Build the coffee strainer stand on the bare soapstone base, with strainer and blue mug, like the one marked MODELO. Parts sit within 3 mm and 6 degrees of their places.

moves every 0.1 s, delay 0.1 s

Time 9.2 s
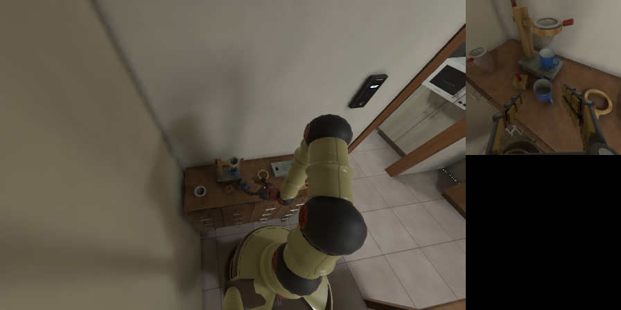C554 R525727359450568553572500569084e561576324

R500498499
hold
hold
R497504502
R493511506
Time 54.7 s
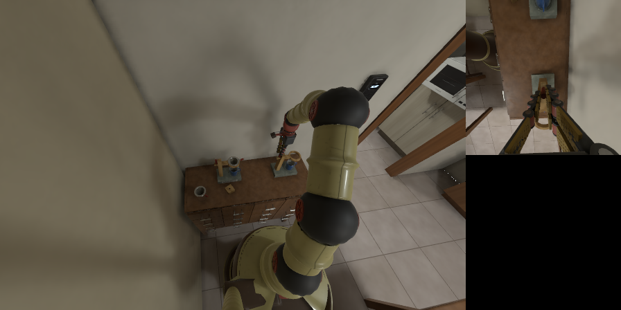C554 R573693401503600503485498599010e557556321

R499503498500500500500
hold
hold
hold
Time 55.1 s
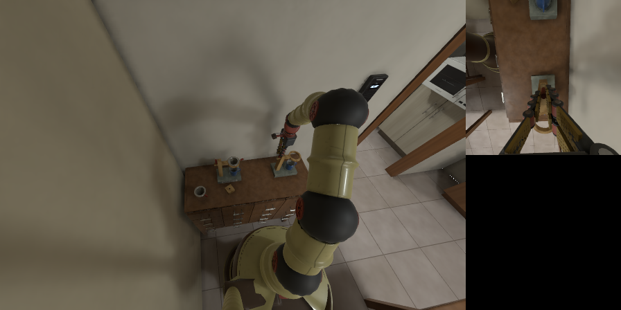C554 R573695401501600502485498599010e557557322

R500498499
hold
R500498499500500500517
hold
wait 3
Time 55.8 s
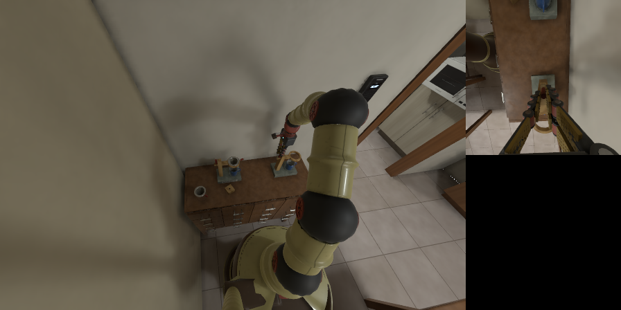C554 R573695401501600502485498599011e557557322

hold
hold
hold
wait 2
R499491499
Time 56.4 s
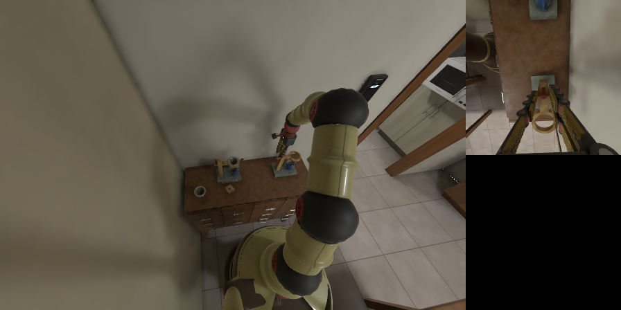C554 R573695401501600502485498599027e557557322

R498483498
R493477495500502501500
R485478490500505503507
R471484482500508504500
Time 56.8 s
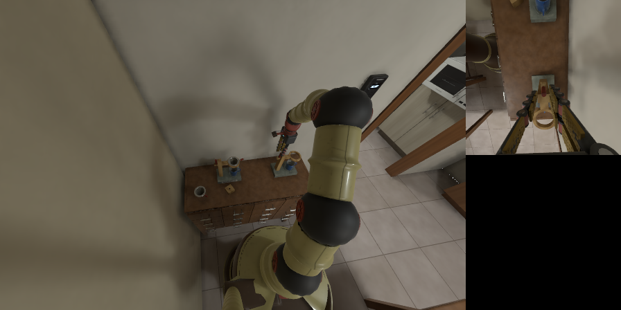C554 R572689400501600502486498599027e556554319

R456493473499510506500
R446500469499511507500
R442504467499511507500
R441508466499511507500
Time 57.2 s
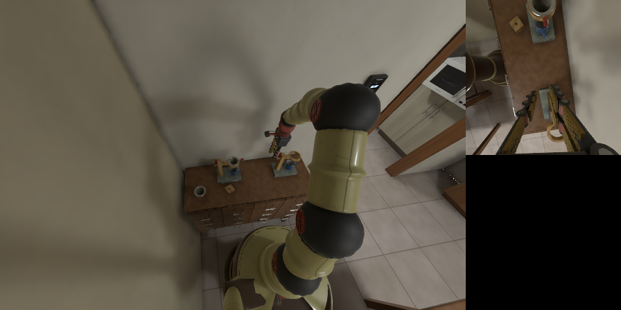C554 R555686391493600502500498600031e551548311

R442509466500511507500
R443510465500510507500
R443510466501510507500
R443512467501510507500
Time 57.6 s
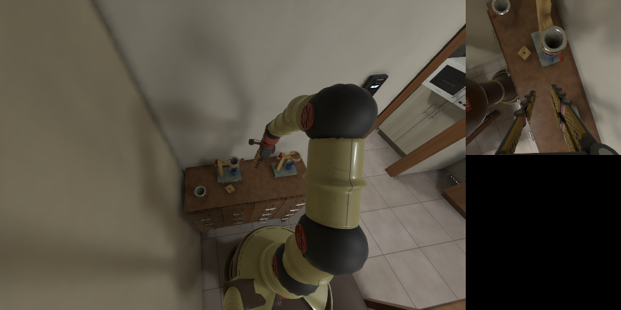C554 R530690377485599504516498599034e543544304

R443512467501510507500
R444513467501511507500
R444514467501511507500e477503495
R444515468502510507500e475506496
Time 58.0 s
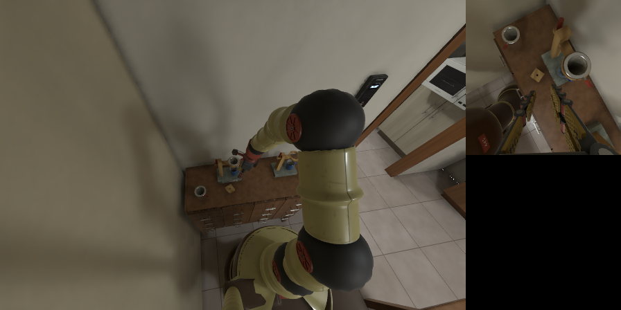C554 R506696363478597509532498595034e534543298

R445516469502510507500
R445518468502511507500
R446518470503511507500
R451520473503510507500
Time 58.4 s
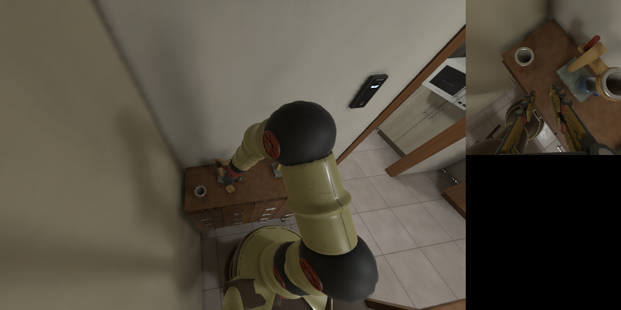C554 R481704350471595516546499589034e524547294

R458520478503509506500
R472516486503507505500
R484511493502504504500
R494505498501502503500
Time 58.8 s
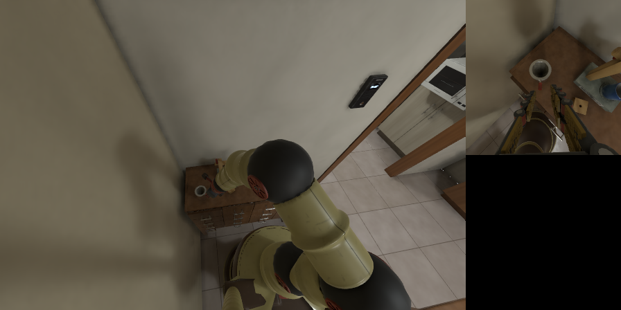C554 R463712342468592524558499582034e519559285

hold
hold
hold
R501499499500500500500
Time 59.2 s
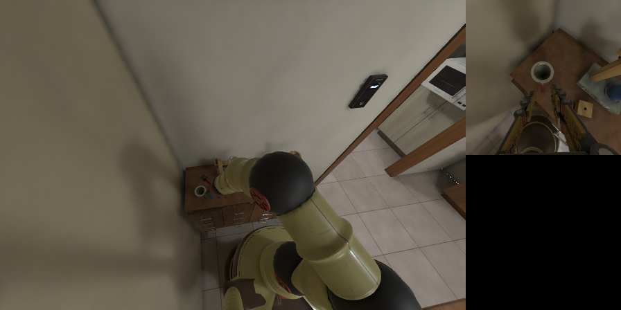C554 R461714341466591525559500581034e519562282

hold
R500502499
R498509500
R496517501
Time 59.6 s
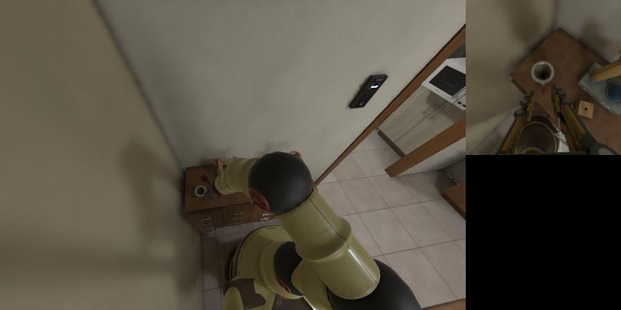C554 R461715341466591525559500581034e519563283

R495522502
R495522503
R496518503
R498511501
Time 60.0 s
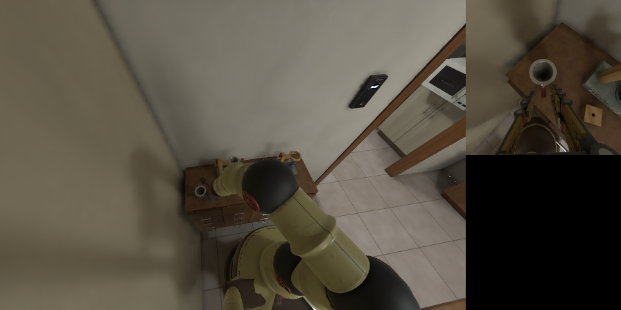C554 R458725343466591525559500581034e517571285

hold
hold
hold
hold
